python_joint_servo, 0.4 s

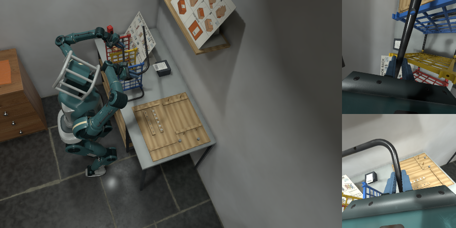R joints 142 -2 -96 104 -98 91 -72, 403 80 479, 86 -7 -50, -7 -100 2, 15. L joints 103 112 -76 127 95 -65 -76, 375 436 379, 74 -12 -66, -66 1 -75, 16. Torso joints 353. Base. Camera 153 -960 1854, 25 45 -86, 95 -26 14
right.servo_j([2.485, -0.039, -1.667, 1.814, -1.702, 1.584, -1.259])
right.gripper.move(0.015)
left.servo_j([1.794, 1.950, -1.319, 2.223, 1.666, -1.139, -1.321])
left.gripper.move(0.016)
torso.move(0.353)
base.move(0.000, 0.000, 0.000)

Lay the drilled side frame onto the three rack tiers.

right.servo_j([2.317, -0.156, -1.651, 1.593, -1.695, 1.411, -1.401])
right.gripper.move(0.000)
left.servo_j([1.765, 2.013, -1.221, 2.124, 1.662, -1.421, -1.371])
left.gripper.move(0.000)
torso.move(0.352)
